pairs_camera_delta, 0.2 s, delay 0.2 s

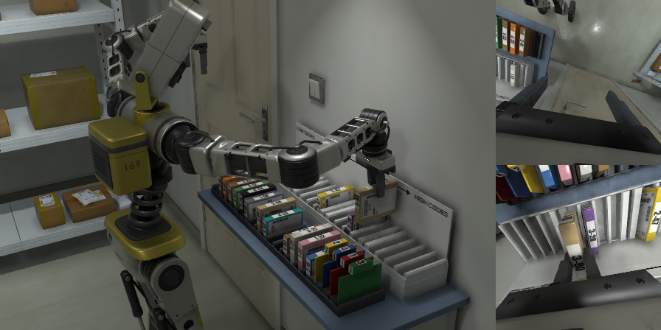R 350 70 1602, 15 87 47, -45 -36 82, 21. L -185 -346 2086, 3 91 41, -56 -33 76, 110. Base. Camera 941, -3 -91 -41

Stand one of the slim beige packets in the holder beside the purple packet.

R: position x=+3 y=+61 z=+28 rotation rx=+0.1 ry=+0.0 rz=-0.2 grip=-20 | L: position x=+0 y=+0 z=+0 | base forward=+0 left=+0 turn_left=+0.0
